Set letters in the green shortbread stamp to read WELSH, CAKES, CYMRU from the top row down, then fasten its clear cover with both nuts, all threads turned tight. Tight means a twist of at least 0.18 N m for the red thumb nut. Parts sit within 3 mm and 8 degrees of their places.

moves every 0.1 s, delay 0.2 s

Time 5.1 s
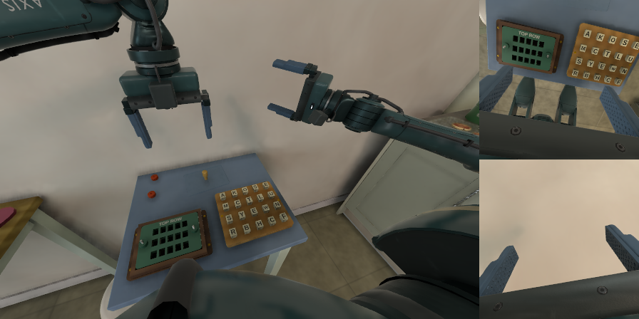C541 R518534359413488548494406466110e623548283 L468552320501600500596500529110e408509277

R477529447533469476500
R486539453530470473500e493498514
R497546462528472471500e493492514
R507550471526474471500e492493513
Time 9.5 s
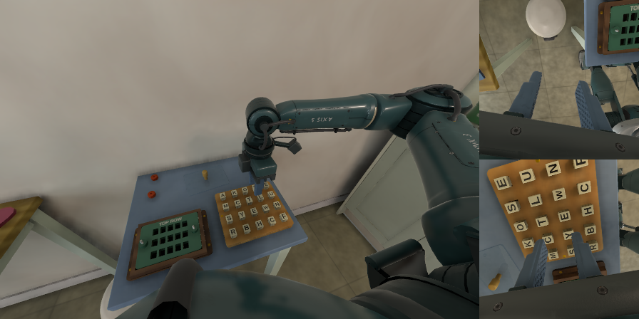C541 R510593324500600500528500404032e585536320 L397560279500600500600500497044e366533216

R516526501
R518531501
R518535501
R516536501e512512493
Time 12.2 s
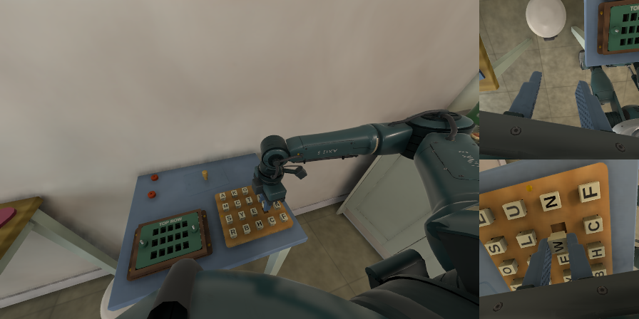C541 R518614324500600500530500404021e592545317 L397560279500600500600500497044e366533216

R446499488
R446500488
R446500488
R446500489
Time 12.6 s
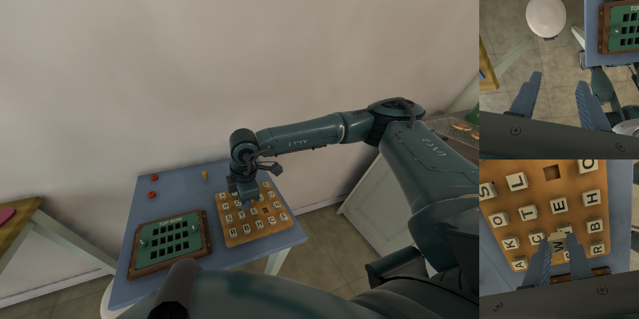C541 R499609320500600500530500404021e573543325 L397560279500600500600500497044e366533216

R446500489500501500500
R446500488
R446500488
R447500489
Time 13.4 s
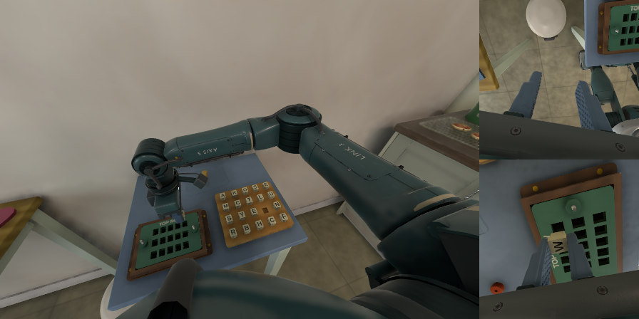C541 R454609310501600499529499404021e527546323 L397560279500600500600500497044e366533216

R470516495
R486522498
R496516500500500501500
hold
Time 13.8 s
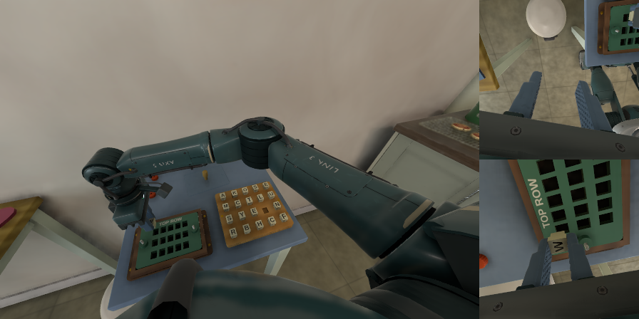C541 R436612306501600500528500404021e509549314 L397560279500600500600500497044e366533217

hold
hold
R493501496500499500500
R488502492500498500500
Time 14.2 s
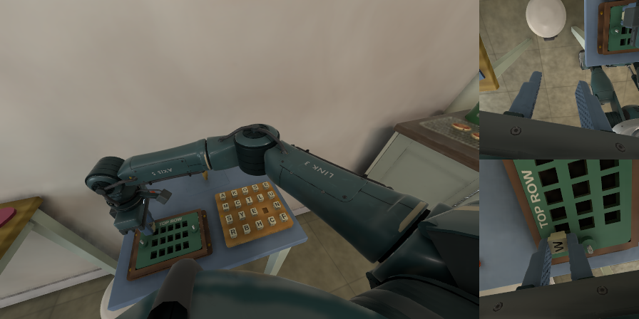C541 R434616306500600500528500404021e508551313 L397560279500600500600500497044e366533216

R490501493
R496500498
hold
hold
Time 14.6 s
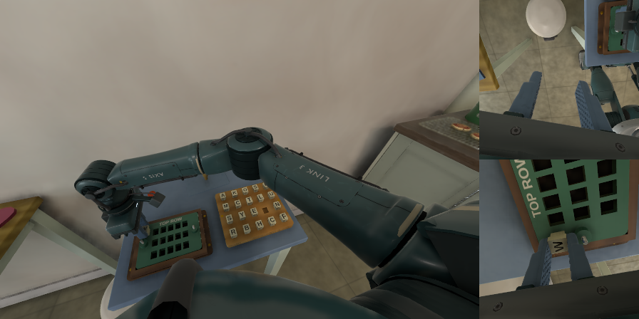C541 R431617303500600500529500404021e505552311 L397560279500600500600500497044e366533216

R500502500
R501505500500501500500
R501509500
R501513500
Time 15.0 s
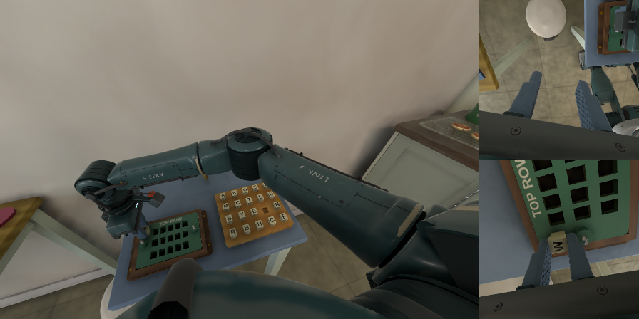C541 R431617303500600500529500404021e505552311 L397560279500600500600500497044e366533216

R501517500
R501521500
hold
R501521500
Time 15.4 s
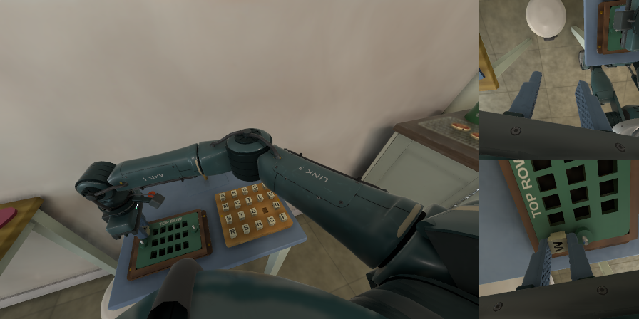C541 R430618304499600501529501404021e504552311 L396560279499600500600501497044e366533217

hold
hold
R501513500
R501507500
R501500500
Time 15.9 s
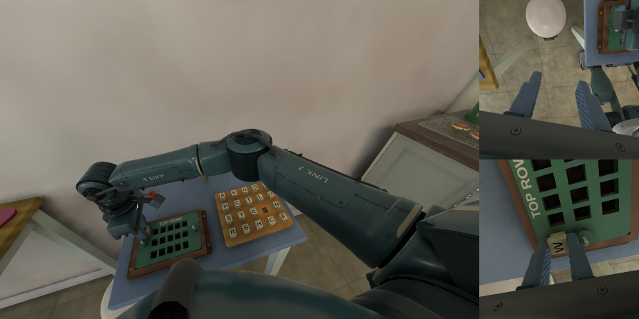C541 R430618304499600501529501404021e504552311 L396560279499600500600501497044e366533217

R501495500
R500494500
R500496500
hold
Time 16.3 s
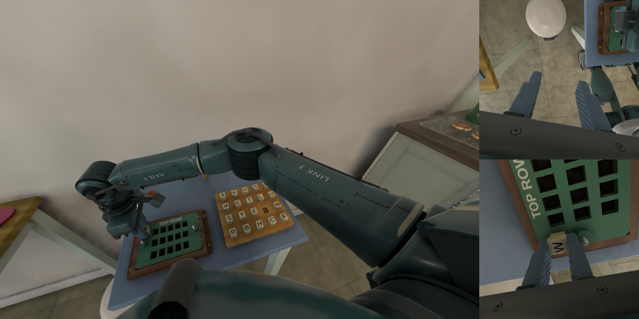C541 R431617303500600500529500404021e505552311 L397560279500600500600500497044e366533216

hold
R500504500
R500509500
R500512499
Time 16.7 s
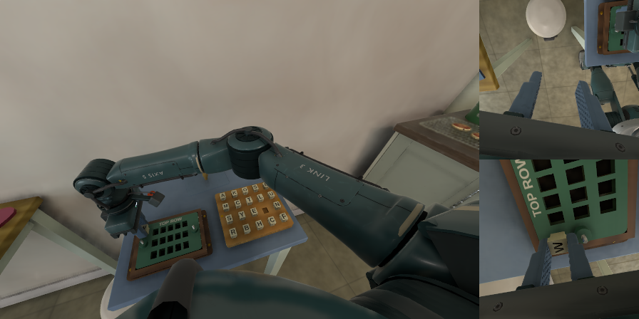C541 R431616303500600500529500404021e505551311 L397560279500600500600500497044e366533216

R500513500
R500517500
R500520500
R500521500
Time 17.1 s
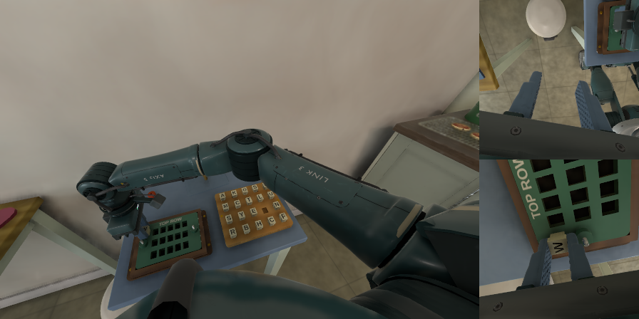C541 R430618304499600500529500404021e504552311 L396560279499600500600501497044e366533217

hold
hold
R500514500
R500508500
R500501500
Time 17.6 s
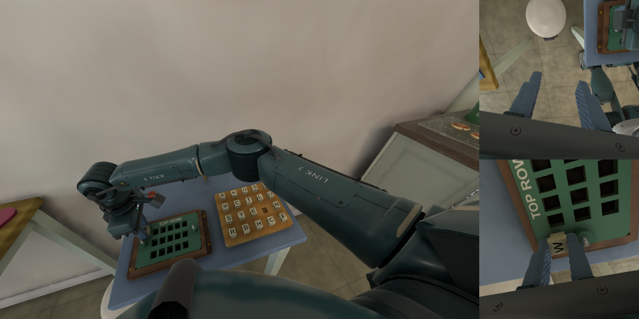C541 R430618304499600500529500404021e504553311 L396560279499600500600501497044e365533217

R500496500
R500495500
hold
R500499500
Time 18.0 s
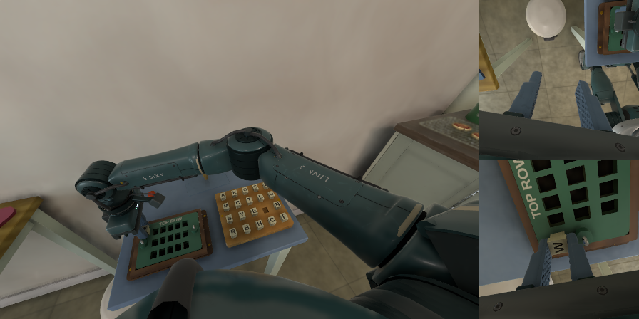C541 R431617303500600500529500404021e505552311 L397560279500600500600500497044e366533216

hold
hold
R500504500
R500508499
R500511499
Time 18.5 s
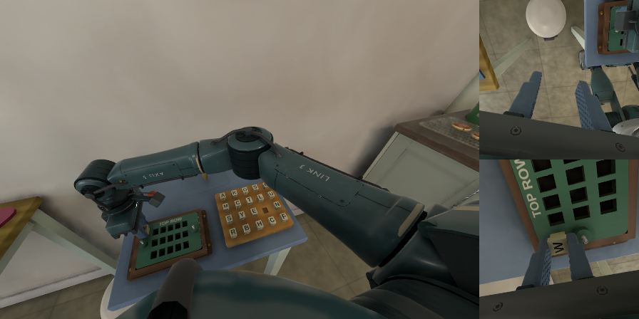C541 R431616303500600500529500404021e505551311 L397560279500600500600500497044e366533216

R500512500
R500517500
R500520500
R500521500
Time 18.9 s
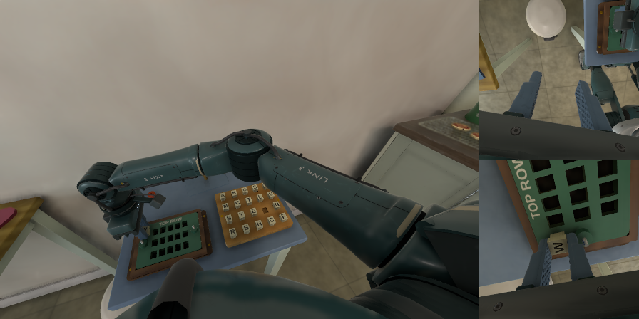C541 R430618304500600500529500404021e504553311 L396560279499600500600501497044e366533217

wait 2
R500515500
R500508500
R500502500
R499496500
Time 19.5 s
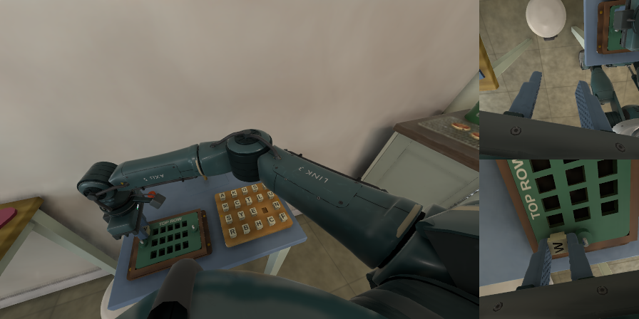C541 R430618304500600500529500404021e504553311 L396560279499600500600501497044e366533217

R499495500
hold
hold
hold
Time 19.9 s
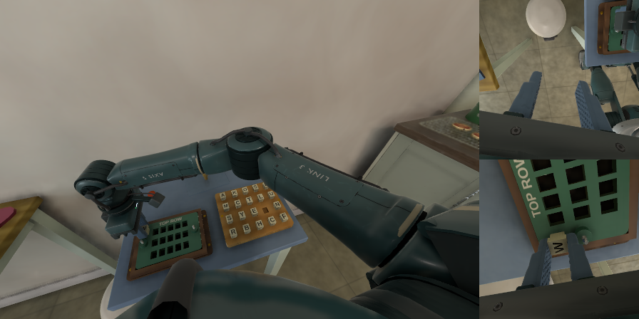C541 R431617303500600500529500404021e505551311 L397560279500600500600500497044e366533216

R506500501
R511500503500499500500
R514500504
R512501503
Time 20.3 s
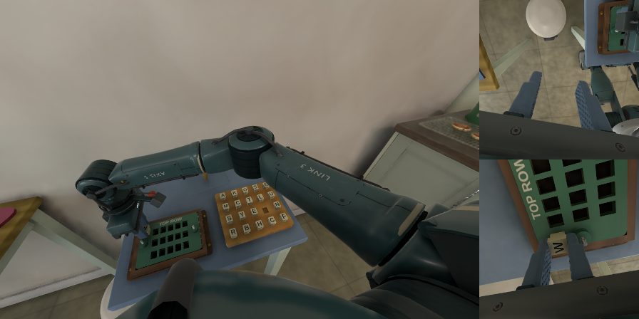C541 R432616303500600500529500404021e506551311 L397560279500600500600500497044e366533217

R508501502
hold
R500500500
hold
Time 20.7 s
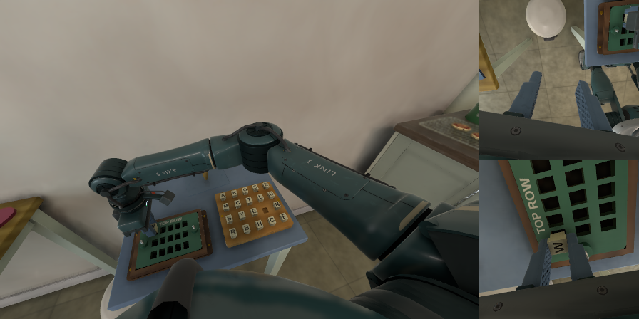C541 R436617305500600500529500404021e510551315 L397560279500600500600500497044e366533216

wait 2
R500502500
R499503500
R499505500
R500507500
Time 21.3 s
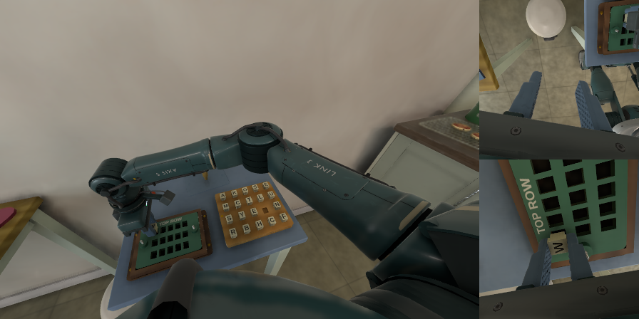C541 R436617305500600500529500404021e510551315 L397560279500600500600500497044e366533216

R500507500
R500506500
hold
hold
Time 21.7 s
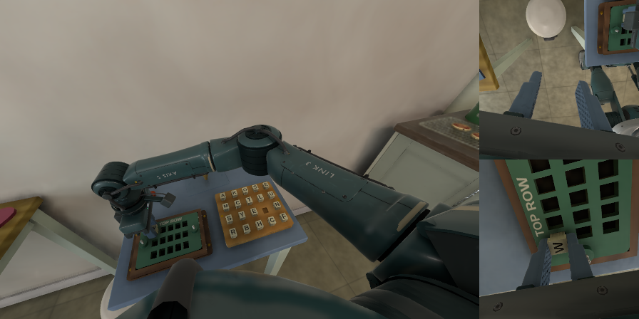C541 R436619305500600500529500404021e510552314 L397560279500600500600500497044e366533216

hold
R500501500500500500510
R500501500500500500503
R500494500
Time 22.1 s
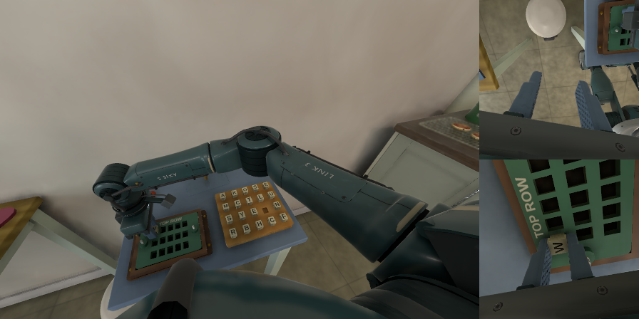C541 R436620305500600500529500404021e510553314 L397560279500600500600500497044e366533216

R500483500
R507474502
R517472504
R531478507500500500508
